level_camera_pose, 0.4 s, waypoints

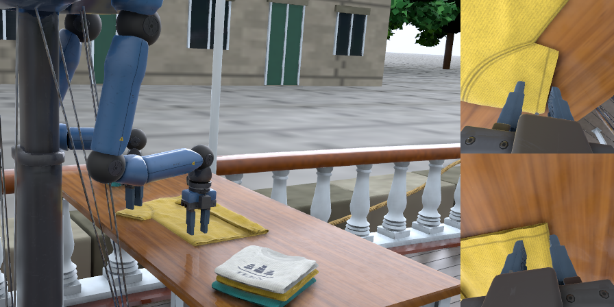R -68 566 1636, -1 100 0, -84 0 -54, 36. L -297 567 1866, 0 100 0, -45 0 -89, 36. Base. Camera 612, 1 20 98, 100 -6 0
R483642659499600500416500446036 L426642717500600500455500411036 B500500500

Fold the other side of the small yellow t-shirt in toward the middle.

R484649659500600500416500446036 L425649715500600500455500411036
